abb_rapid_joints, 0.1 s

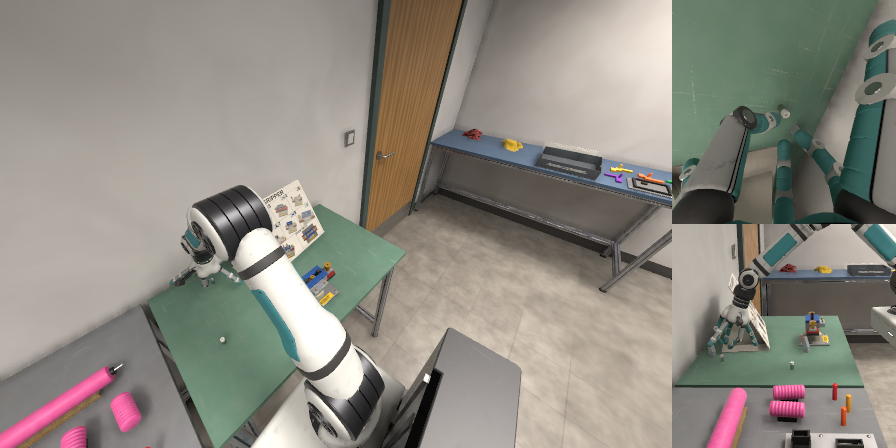R joints 3 35 96 0 27 42, 717 -36 71, 37 -2 -93, 65 -70 28, 26, tips 0 -20 147, 113 -37 129, 13 18 146, -13 18 147, -113 -36 129. Torso joints 673. Base. Camera -6 118 771, 47 -63 -63, -80 -60 0
MoveAbsJ [3.1,35.3,96.4,-0.3,26.6,42.2], vmax, fine, tool0;
g_MoveTo 26.5;
Set_thumb [0.0,-20.4,146.7];
Set_index [112.8,-36.5,129.0];
Set_middle [12.7,17.6,146.4];
Set_ring [-12.6,17.6,146.5];
Set_little [-113.0,-36.4,128.9];
Set_torso [672.5];
Set_base [0.0,0.0,0.0];

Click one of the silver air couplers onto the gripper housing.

MoveAbsJ [3.0,42.5,83.4,-0.5,42.7,42.3], vmax, fine, tool0;
g_MoveTo 20.4;
Set_thumb [0.0,-20.4,145.7];
Set_index [112.8,-37.5,129.0];
Set_middle [11.7,16.6,146.4];
Set_ring [-11.6,16.6,146.5];
Set_little [-113.0,-37.4,128.9];
